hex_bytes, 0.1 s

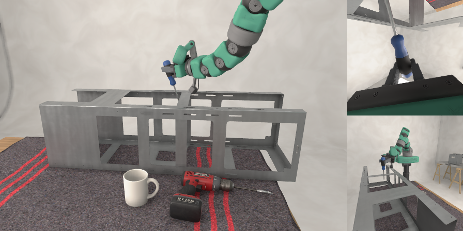R -24 135 1051, -70 11 70, -68 18 -71, 29. Camera 1257, 0 30 95, 100 0 0

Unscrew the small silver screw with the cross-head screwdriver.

8037FE7F47E88967DDC82
